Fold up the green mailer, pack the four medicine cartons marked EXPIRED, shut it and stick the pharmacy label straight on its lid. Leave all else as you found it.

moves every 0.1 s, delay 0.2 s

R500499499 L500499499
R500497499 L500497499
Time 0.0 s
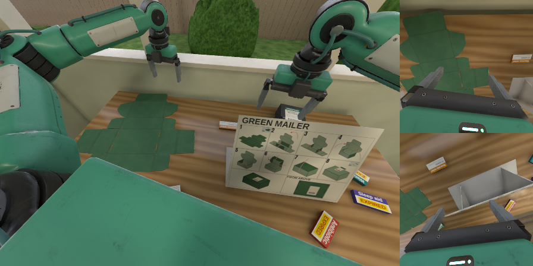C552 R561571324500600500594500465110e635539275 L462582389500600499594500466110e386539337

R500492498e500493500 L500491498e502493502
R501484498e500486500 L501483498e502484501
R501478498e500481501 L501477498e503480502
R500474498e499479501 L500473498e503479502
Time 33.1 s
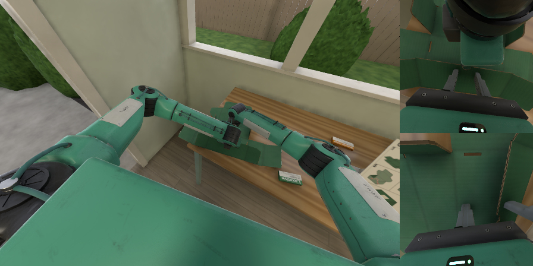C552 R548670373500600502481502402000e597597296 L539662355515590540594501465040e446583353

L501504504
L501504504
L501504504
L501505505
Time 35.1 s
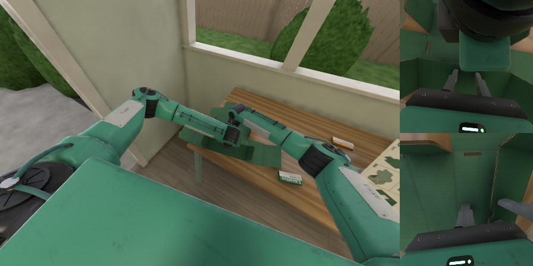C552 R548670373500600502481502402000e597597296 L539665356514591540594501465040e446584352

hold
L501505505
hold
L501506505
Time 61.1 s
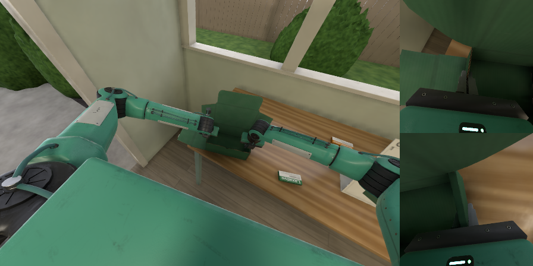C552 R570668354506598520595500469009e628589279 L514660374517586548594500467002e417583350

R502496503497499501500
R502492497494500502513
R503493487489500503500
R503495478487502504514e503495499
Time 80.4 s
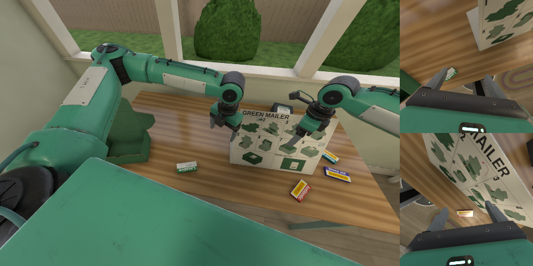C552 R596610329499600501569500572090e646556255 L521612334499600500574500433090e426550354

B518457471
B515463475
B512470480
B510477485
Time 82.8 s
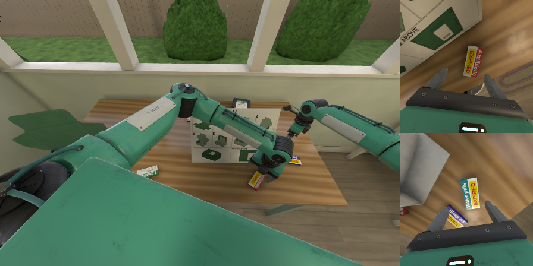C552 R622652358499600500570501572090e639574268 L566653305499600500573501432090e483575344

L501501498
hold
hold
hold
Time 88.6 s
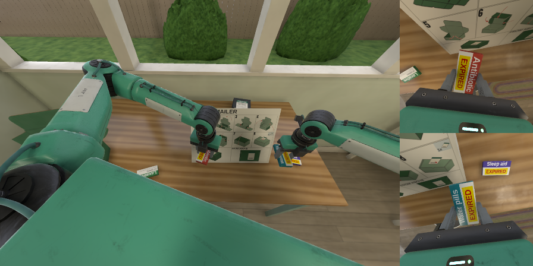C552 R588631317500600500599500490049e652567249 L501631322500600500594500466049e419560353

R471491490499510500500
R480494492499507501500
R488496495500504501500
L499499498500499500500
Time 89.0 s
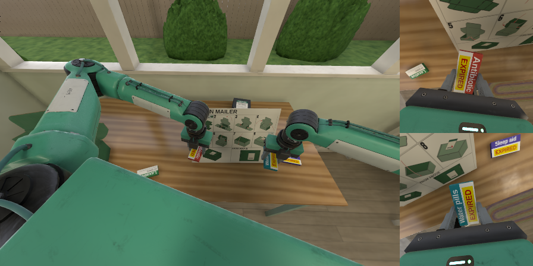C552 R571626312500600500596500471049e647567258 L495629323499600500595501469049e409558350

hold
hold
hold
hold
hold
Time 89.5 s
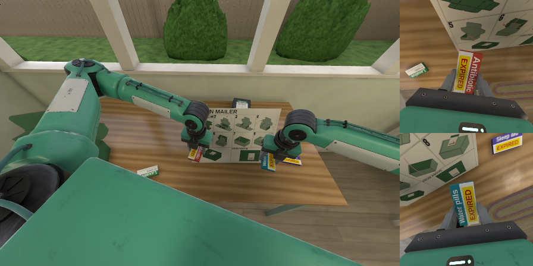C552 R570625311499600500595501468049e646568260 L495629323499600499595501470049e409558350

R500500499
hold
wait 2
B499502502
B496509510
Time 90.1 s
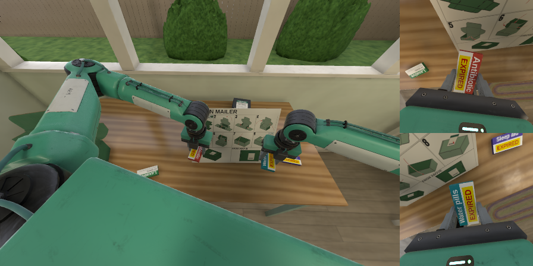C552 R570626311499600500595501468049e646568260 L495629323499600499595501470049e409558350

B492519520
B487529530
L495500500 B482538540
B478545549
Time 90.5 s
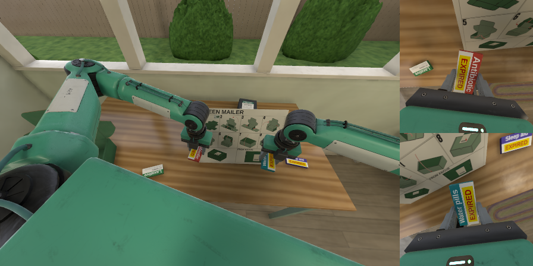C552 R569626311499600500595501468049e647568258 L494629323499600500595501470049e410558351

B475550554
B473555560
B471557563
B470559565
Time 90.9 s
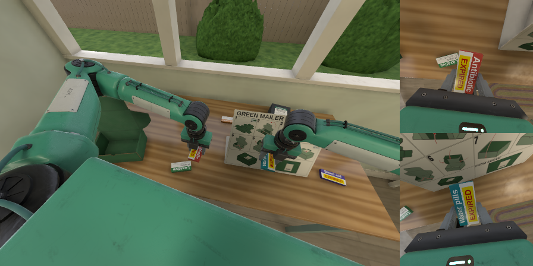C552 R570626311499600500595501469049e650568256 L495629322499600499595501470049e415558352

B471559564
B472556561
B474552557
B477547551
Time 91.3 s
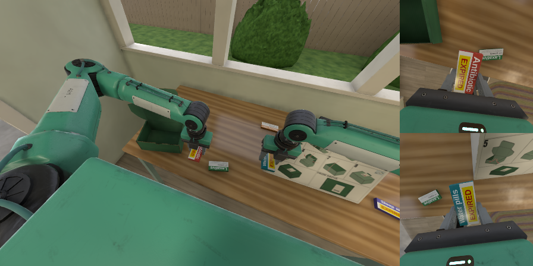C552 R570626311500600500595500468049e647568259 L496629322499600499595500470049e410558349

B481540544
B485532535
B489523526
L502499499 B494513514
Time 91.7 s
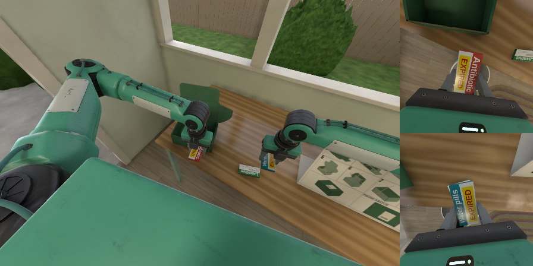C552 R570625311500600500595500468049e650568257 L496629323500600499595500470049e414558351

hold
hold
hold
hold
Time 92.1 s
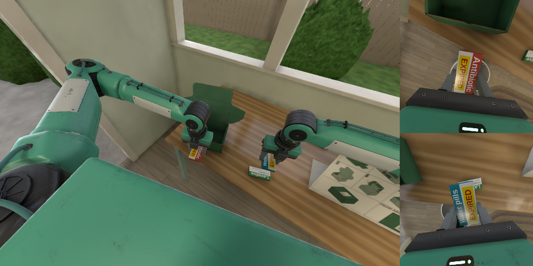C552 R570626311500600500595500468049e647568259 L496629323499600499595500470049e410558350

hold
L499506523
L501514547
L501517556
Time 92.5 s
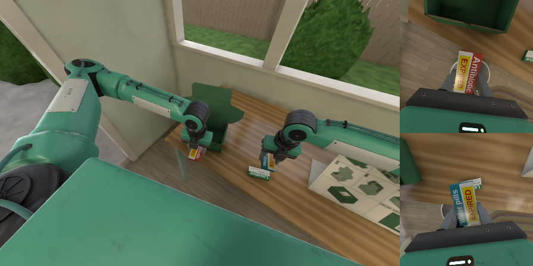C552 R570626311499600500595501468049e647568260 L496629324499600500595501469049e409558350

L500516557e498503499
L500516556e500504500
L500516554501501499500e504507501
L500514546e506506502
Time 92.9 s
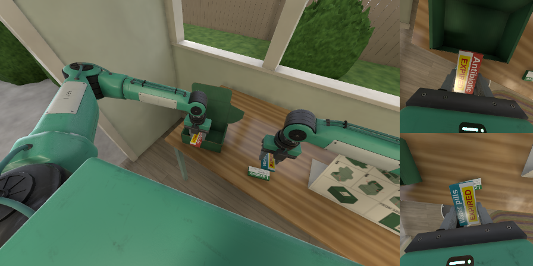C552 R570626311499600500595501468049e646568259 L496637348499600499595501470049e406560349

L500511538e509505503
L501507530e509503503
L500505521
L500502510
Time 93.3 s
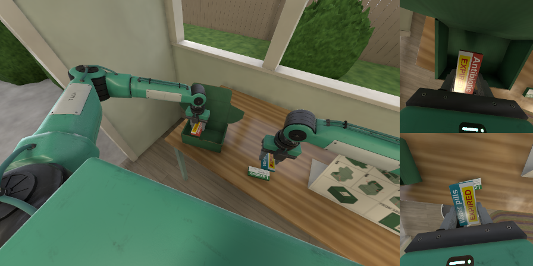C552 R570626311499600500595501468049e646568259 L496643368500600499595500469049e408562349

hold
L500499499
hold
hold
hold
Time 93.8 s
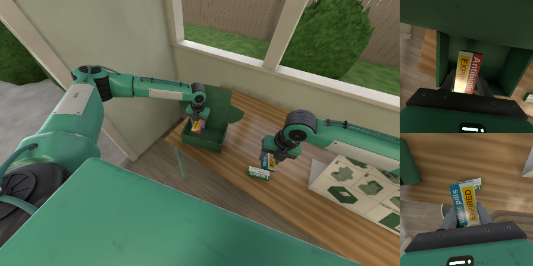C552 R570626311499600500595501468049e646568259 L496644372500600500595500469049e409563350

hold
L499499498
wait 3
L499520500
L499542500
L499550500e510524500
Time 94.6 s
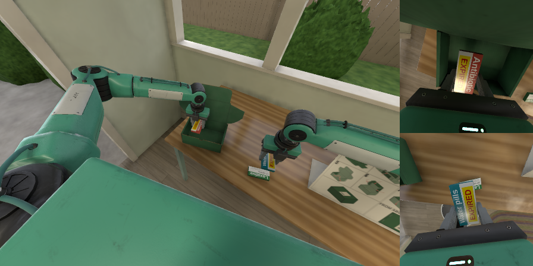C552 R570626311499600500595501468049e646568259 L496644372500600500595500469049e409563350

L499547499e511521500
L499534499
R497500501 L499521499500501500504
R483505517 L499509499
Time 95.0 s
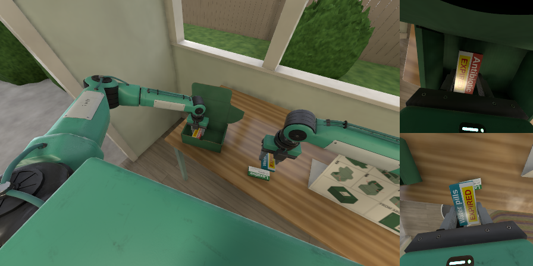C552 R570626311499600500595501468049e646568259 L495666372499600499595500469049e413574349

R467510534 L500502499501500499510
R458512542
R457513542 L499496500
R459512541e459507542 L499476499
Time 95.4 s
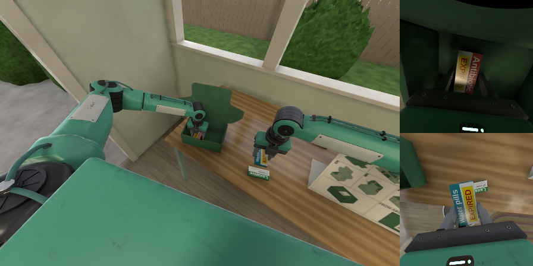C552 R563628319499600500595501468049e640570269 L495670372500600500595500468062e414576350

R459512541e456505540 L500455499
R459511541 L499445499
R459512540 L497446500499500501506e493475501
R459512541501501500500 L492444505e490474499
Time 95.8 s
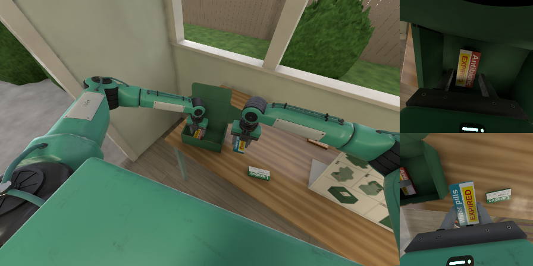C552 R542635340500600499595500468049e617574291 L495657372500600500595500468062e410568349

R459512542 L486441510500499500508e484473496
R459512542 L480441513e482474494
R462511539 L477441515500499500507e483476493
R477506523 L476439516e486476493
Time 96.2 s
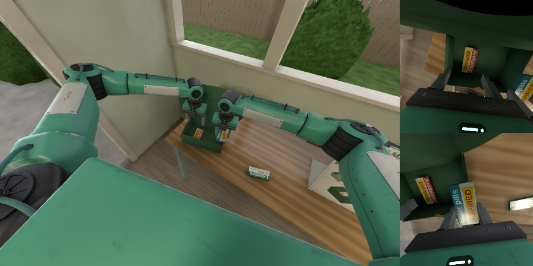C552 R527640356500600499595500468049e600577301 L492636374500600500595500469076e405559348

R494501507 L477440517500500501507e488476493
L477442517500500501500
L473444519
R500499499501500500500 L466452523
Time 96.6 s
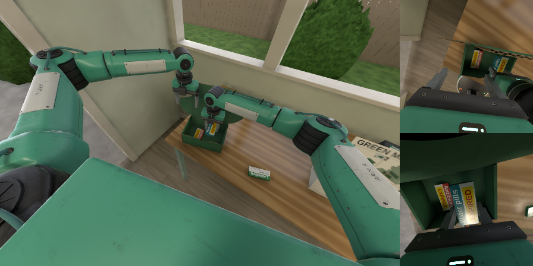C552 R517643367500600499595500468049e586578306 L482610382500600500595500470090e397548344

L461458527500499500500
L463466526
L469473522e496491496
L478480516e499492498
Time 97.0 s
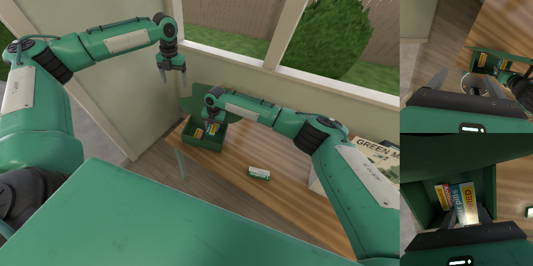C552 R517643367500600500595500468049e586578306 L467589393501600500595499470090e391542340

L485486510e501495500
L492493504500499501500
hold
L501499499
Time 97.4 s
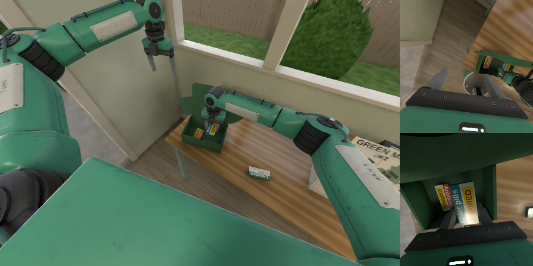C552 R517643367500600500595500468049e586578306 L456580401501600499595499470090e389539338

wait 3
L501499498
hold
hold
R500520499 L501498498
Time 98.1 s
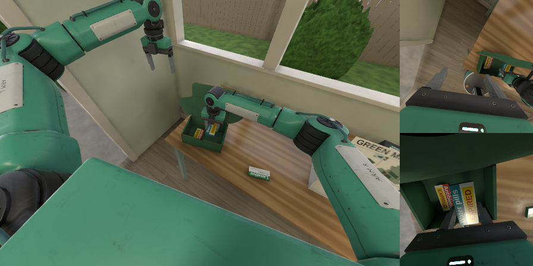C552 R517643367500600500595500468049e586578306 L455580401500600499596500471090e389539338

R500542499
R501550498
R501547499
R501534499e489516497 L501499498
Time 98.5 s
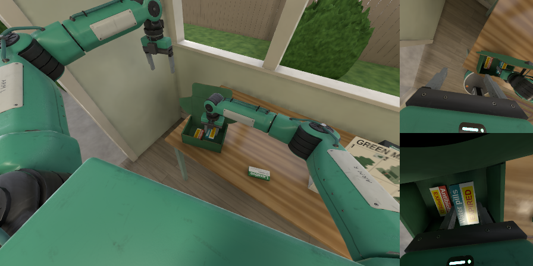C552 R517658367500600500595500468049e583586304 L456580401500600499596500471090e389539338

R500522498501499500503e492509499
R500509499
R501502499500500500510
R501498499
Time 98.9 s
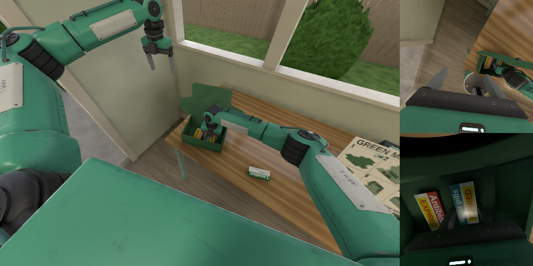C552 R517669367500600500595500468052e581590303 L456580401500600499596500471090e389539338

R501495498
R501477499
R501458499
R500450498500499500500
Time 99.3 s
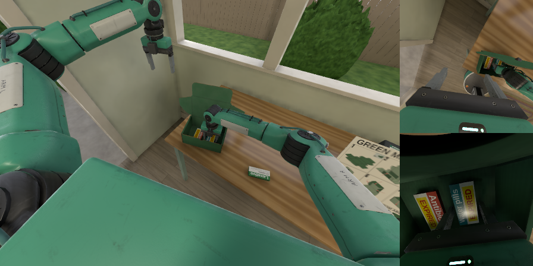C552 R517665367500600500595500468062e582589303 L456579401500600499596500471090e389539338

R502452496500497500503e510474505
R505460492500491500500
R509468488500484500504
R513476484499477500500
